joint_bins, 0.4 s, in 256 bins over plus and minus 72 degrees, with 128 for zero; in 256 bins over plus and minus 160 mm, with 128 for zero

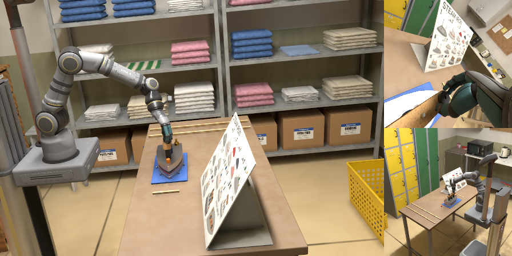R joints 12 22 22 104 -54 59 107, 506 -41 154, 0 0 -100, 37 -93 0, 31, tips 13 18 104, 20 61 105, 6 61 105. Torso joints 578. Base. Camera 641 -1437 728, -2 93 -36, 100 -1 -9

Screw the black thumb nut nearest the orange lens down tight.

158 116 139 144 154 76 38 97 128 128 128 128 128 128 128 128 128 128 128 128 128
